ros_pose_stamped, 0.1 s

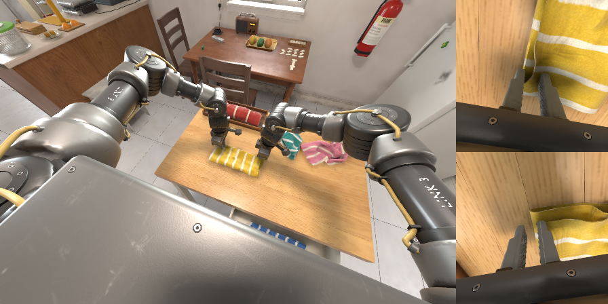R 546 17 866, 10 6 -99, -99 0 -10, 16. L 533 227 865, 10 1 -99, -99 0 -10, 21. Base. Camera 115 26 1519, 50 20 -84, 37 -93 0
right_pose: {position: {x: 0.5458, y: 0.0168, z: 0.8661}, orientation: {x: -0.708, y: 0.704, z: -0.016, w: 0.055}}
right_gripper: {position: 0.0164}
left_pose: {position: {x: 0.5326, y: 0.2271, z: 0.8650}, orientation: {x: -0.707, y: 0.705, z: -0.035, w: 0.038}}
left_gripper: {position: 0.0205}
base: {forward: 0.0000, left: 0.0000, turn_left: 0.000}

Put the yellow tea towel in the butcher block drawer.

right_pose: {position: {x: 0.5603, y: 0.0163, z: 0.8674}, orientation: {x: -0.708, y: 0.704, z: -0.020, w: 0.057}}
left_pose: {position: {x: 0.5516, y: 0.2271, z: 0.8663}, orientation: {x: -0.707, y: 0.705, z: -0.039, w: 0.039}}
left_gripper: {position: 0.0195}
